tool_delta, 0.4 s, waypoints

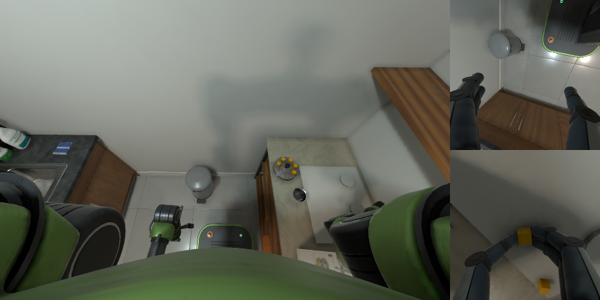R 652 967 56, 2 100 3, 51 -3 86, 22, tips 0 -20 145, 12 20 146, -12 18 147. L -229 868 81, -9 96 28, 4 28 -96, 126, tips 0 75 145, 12 -74 147, -12 -74 147. Base. Camera 1821, 0 87 50, 100 0 0

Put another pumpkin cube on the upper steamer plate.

R513508466500501494483t500504499i500496500m500495499 L500500500500500500500i500500500m500500500 B500500500
